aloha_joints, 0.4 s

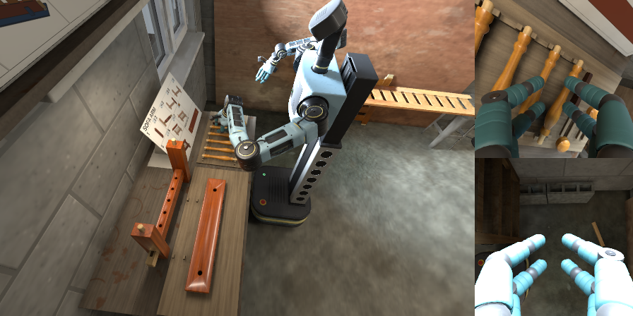R joints 84 139 -109 142 -109 46 -83, 270 -440 881, 45 0 -90, 0 -100 0, 19, tips 18 -18 131, 19 18 131, -19 17 131, -19 -17 131. L joints 71 36 -85 114 -121 75 18, 455 34 880, 29 -21 -93, 43 -84 33, 23, tips 19 20 131, 19 -19 131, -19 -19 131, -19 19 131. Torso joints 680. Base. Camera 319 881 1742, 2 -60 -80, -99 -11 5
[1.237, 0.621, -1.484, 1.985, -2.113, 1.302, 0.316, 0.20, 0.019, 0.020, 0.131, 0.019, -0.019, 0.131, -0.019, -0.019, 0.131, -0.019, 0.019, 0.131, 1.463, 2.421, -1.902, 2.481, -1.903, 0.801, -1.448, 0.17, 0.018, -0.018, 0.131, 0.019, 0.018, 0.131, -0.019, 0.017, 0.131, -0.019, -0.017, 0.131, 0.680, 0.000, 0.000, 0.000]

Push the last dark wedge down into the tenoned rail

[1.375, 0.136, -1.655, 1.706, -2.165, 1.586, 0.132, 0.20, 0.019, 0.019, 0.130, 0.019, -0.019, 0.131, -0.019, -0.019, 0.131, -0.019, 0.019, 0.131, 1.462, 2.423, -1.902, 2.482, -1.901, 0.800, -1.451, 0.17, 0.018, -0.018, 0.132, 0.019, 0.018, 0.131, -0.019, 0.017, 0.131, -0.019, -0.018, 0.131, 0.680, 0.000, 0.000, 0.000]
